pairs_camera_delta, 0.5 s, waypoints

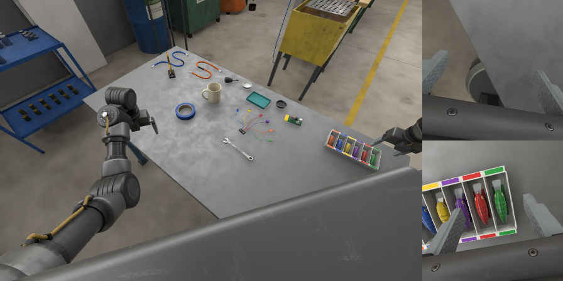R 753 34 732, 13 38 92, 82 48 -32, 77. L -302 -29 743, 0 55 84, 97 -22 14, 110. Base. Camera 723, 0 -55 -84

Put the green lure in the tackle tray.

R: position x=-33 y=-17 z=-64 rotation rx=-10.2 ry=-6.3 rz=+3.9 grip=+3 | L: position x=+0 y=+0 z=+0 | base forward=+0 left=+0 turn_left=+0.0
